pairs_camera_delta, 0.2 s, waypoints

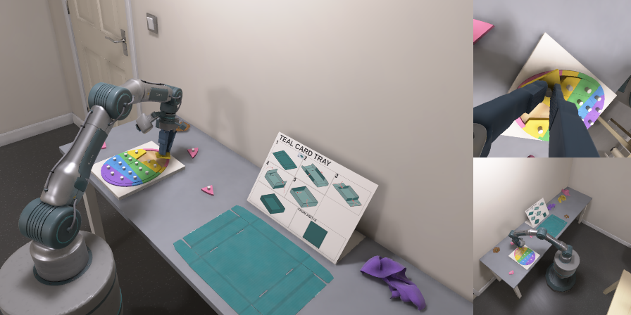R -314 -25 1650, -19 93 33, -44 22 -87, 11. Base. Camera 1768, 5 -82 -57

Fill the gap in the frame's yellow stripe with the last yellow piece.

position x=-52 y=-8 z=+8 rotation rx=+0.7 ry=-13.6 rz=-9.6 grip=-3
